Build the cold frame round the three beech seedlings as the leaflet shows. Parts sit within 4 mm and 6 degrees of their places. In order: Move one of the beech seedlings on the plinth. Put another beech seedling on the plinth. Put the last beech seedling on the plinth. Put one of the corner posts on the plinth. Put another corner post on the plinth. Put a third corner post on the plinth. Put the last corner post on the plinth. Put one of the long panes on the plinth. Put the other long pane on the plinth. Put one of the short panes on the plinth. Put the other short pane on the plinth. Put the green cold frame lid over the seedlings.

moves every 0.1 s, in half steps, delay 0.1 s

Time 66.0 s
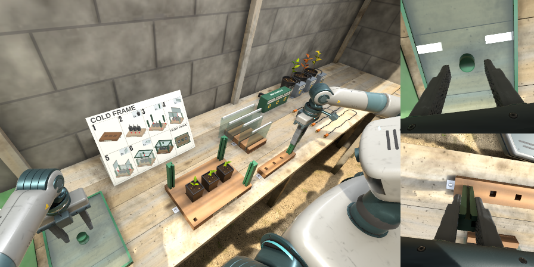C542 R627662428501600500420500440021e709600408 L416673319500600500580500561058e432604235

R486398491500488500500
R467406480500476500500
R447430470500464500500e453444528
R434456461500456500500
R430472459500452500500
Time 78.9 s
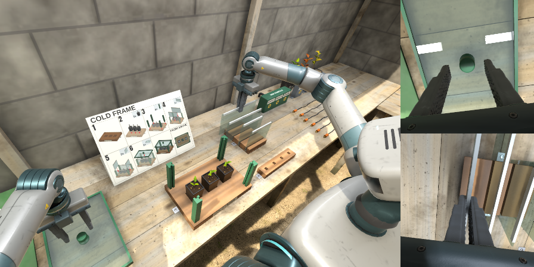C542 R563652474501600500560499420006e639594437 L416673319500600500580500561058e432604235

R458386454
R435404433
R420420418
R414434410
R412440406
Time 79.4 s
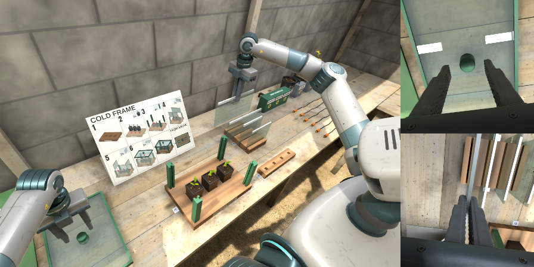C542 R552631463501600500560500420005e631582434 L416673319500600500580500561058e432604235

R414444402
R417446396e427462475
R421452392e429458471
R425454388e431460469
R429462385
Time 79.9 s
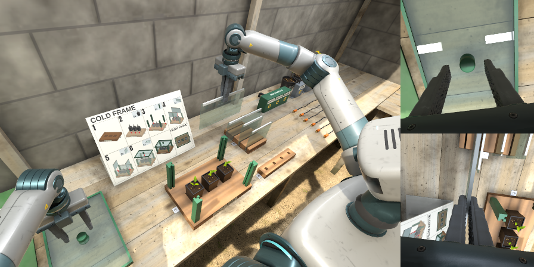C542 R533620442501600500560500420005e616574429 L416673319500600500580500561058e432604235

R434464379
R440470375
R444474371
R450478368
R452482368
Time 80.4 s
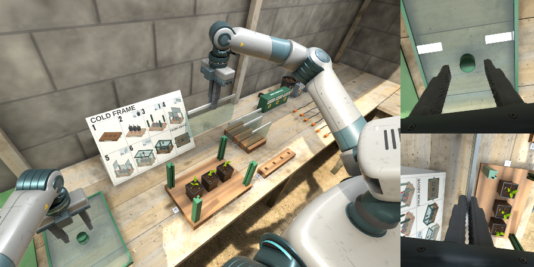C542 R519614417501600501560500420005e603567423 L416673319500600500580500561058e432604235

R458488374
R461496386
R474512417
R486524449e476504489
R497524478
